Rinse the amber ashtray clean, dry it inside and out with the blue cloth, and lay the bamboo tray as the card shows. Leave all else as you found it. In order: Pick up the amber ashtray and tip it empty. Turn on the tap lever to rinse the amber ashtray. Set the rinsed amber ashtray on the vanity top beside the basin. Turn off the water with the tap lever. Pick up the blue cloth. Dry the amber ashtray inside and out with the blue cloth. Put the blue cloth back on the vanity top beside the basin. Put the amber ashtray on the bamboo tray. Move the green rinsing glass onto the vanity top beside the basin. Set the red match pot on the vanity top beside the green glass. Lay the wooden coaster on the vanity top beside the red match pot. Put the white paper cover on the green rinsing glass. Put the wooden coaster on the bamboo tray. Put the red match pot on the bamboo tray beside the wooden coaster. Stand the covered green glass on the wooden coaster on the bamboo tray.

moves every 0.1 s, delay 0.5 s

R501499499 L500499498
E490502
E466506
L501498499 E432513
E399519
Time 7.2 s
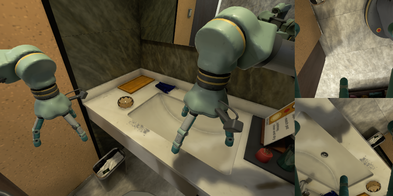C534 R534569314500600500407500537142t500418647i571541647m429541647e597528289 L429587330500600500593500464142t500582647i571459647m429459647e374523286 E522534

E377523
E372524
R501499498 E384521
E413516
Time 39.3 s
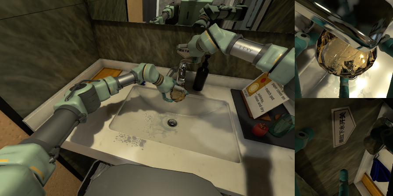C543 R555567419498550587441569459102t500440646i549527647m448530647e595542309 L542615391572566521561454435094t500557647i544475647m449472647e446574331 E508542

hold
Ri513515497
hold
hold
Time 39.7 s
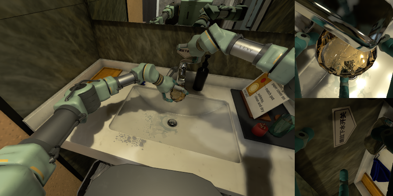C543 R555567419498550587441569459102t500440646i550528647m448530647e595542309 L542615391572566521561454435094t500557647i544475647m449472647e446574331 E508542

Ri513515496
Ri514516496
hold
Ri515516496
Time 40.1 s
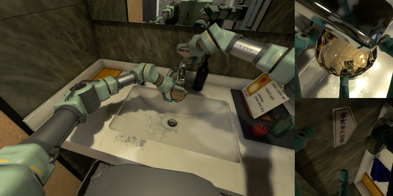C543 R555566419498550587441569459102t500440646i550528647m448530647e595542309 L542615391572566521561454435094t500557647i544475647m449472647e446574331 E508542

hold
Ri515516496
hold
Ri516517495
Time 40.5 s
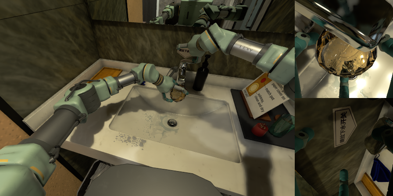C543 R555566419498550587441569459103t500440646i550529647m448530647e595542309 L542615391572566521561454435094t500557647i544475647m449472647e446574331 E508542

hold
hold
hold
Ri516516495
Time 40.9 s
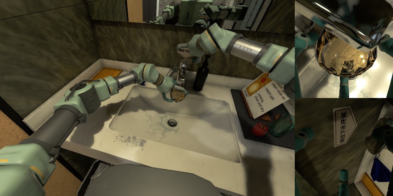C543 R555566419498550587441569459103t500440646i550529647m448530647e595542309 L542615391572566521561454435094t500557647i544475647m449472647e446574331 E508542

hold
Ri517516495
hold
hold
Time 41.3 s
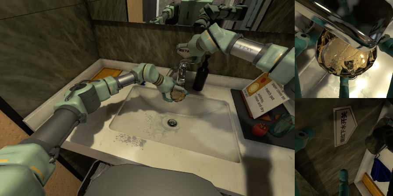C543 R555566419498549587441569459103t500440646i551530647m448530647e595542309 L542615391572566521561454435094t500557647i544475647m449472647e446574331 E508542

hold
hold
hold
Ri517517495
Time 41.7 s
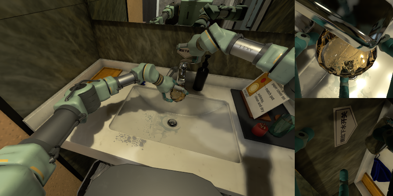C543 R555566419498549587441569459104t500440646i551530646m448530647e595542309 L542615391572566521561454435094t500557647i544475647m449472647e446574331 E508542

Ri518517495
hold
hold
hold
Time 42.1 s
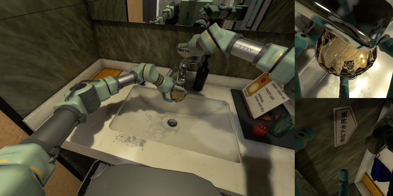C543 R555566419498549587441569459104t500440646i551530646m448530647e595542309 L542615391572566521561454435094t500557647i544475647m449472647e446574331 E508542

hold
hold
hold
hold
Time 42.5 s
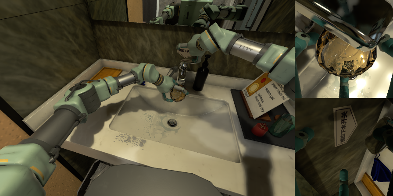C543 R555566419498549587441569459104t500440646i551530647m448530647e595542309 L542615391572566521561454435094t500557647i544475647m449472647e446574331 E508542

Ri518516495
hold
hold
hold
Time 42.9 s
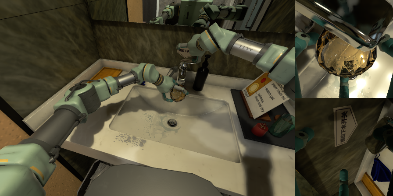C543 R555566419498549587441569459104t500440646i551530647m448530647e595542309 L542615391572566521561454435094t500557647i544475647m449472647e446574331 E508542

hold
hold
R501506498i519516495 L499498498
R501502498499501501500 L498498494
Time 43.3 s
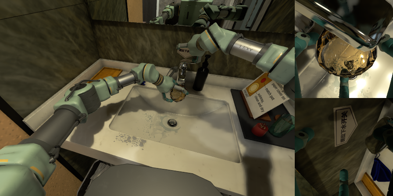C543 R555566419498549587441569459104t500440646i552530647m448530647e595542309 L542615391572566521561454435094t500557647i544475647m449472647e446574331 E508542

R500497497 L495499488
R500488496 L491501479
R499479493 L486502471
R500471482500501501500i514511495 L484502464
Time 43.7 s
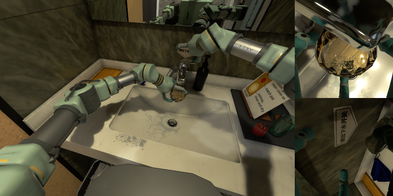C543 R555566419498549587441569459104t500440646i552530647m448530647e595542309 L542615391572566521561454435094t500557647i544475647m449472647e446574331 E508542

R502466470500500500500t500505500i503501499m503498500 L482502461
R508467459498496494500t500512500i488489503m510494500 L482501460
R516473453495491486500t500510500i484487504m510494500e528470474 L484498460499501498500
R524483456490485476500t500505500i486489502m510494500 L492486465497504494500
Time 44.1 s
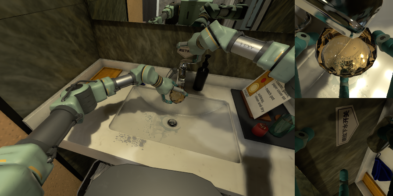C543 R555563418498550586440569459112t500440646i561538645m448530647e595540308 L539616386572566522561454435094t500557647i544475647m449472647e440575330 E508542

R530490462487480469500t500499500i488492501m510494500 L501472471493507489500
R533495467486477465500t500499500i489493500m510494500 L510458479491509484500
R534497470485476463500t500502500i489493500m510494500 L515451484490510482500
R534497470485476462500t500506500i490494500m505497500 L518447487490510480500
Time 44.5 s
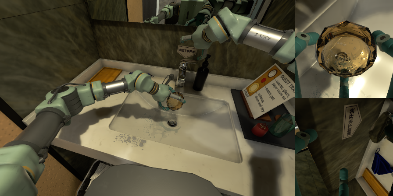C543 R557554408498552586445571456098t500449646i558535646m455526647e602532303 L534617374573565522561454435094t500557647i544475647m449472647e428576328 E508542

R534497470485476462500t500512500i490494500m504498500 L519445487489511480500
R534497470485475462500t500512500i490494500m502499500 L519446487489511480500
R534498470485474462500t500511500i491495500 L519447487489511480500
R535498470485472464500t500507498i489494497m512493496 L518448488490511480500
